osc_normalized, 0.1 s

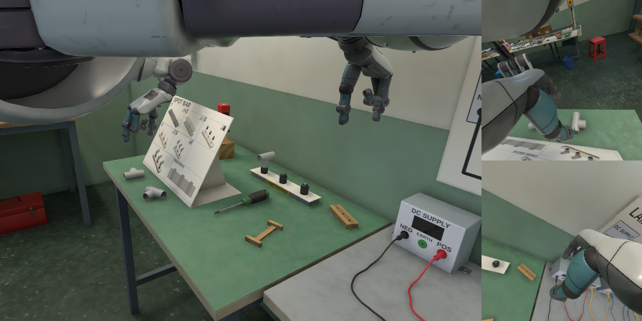R 651 -372 334, 0 0 -100, 82 -58 0, 52, tips 21 9 153, 22 107 155, 9 54 93. L 612 330 168, -4 26 -96, 100 -1 -5, 55, tips 21 -6 153, 21 -109 155, 8 -55 93. Base. Camera -121 -499 496, 81 46 -37, 51 -86 4

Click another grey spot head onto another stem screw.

[0.000, 0.000, 0.000, 0.000, 0.000, 0.000, 0.12, 0.000, 0.000, 0.000, 0.000, 0.000, 0.000, 0.000, 0.000, 0.000, -0.025, 0.023, -0.100, 0.012, -0.015, -0.109, 0.07, 0.000, 0.000, 0.000, 0.000, 0.000, 0.000, 0.000, 0.000, 0.000, 0.000, 0.000, 0.000]
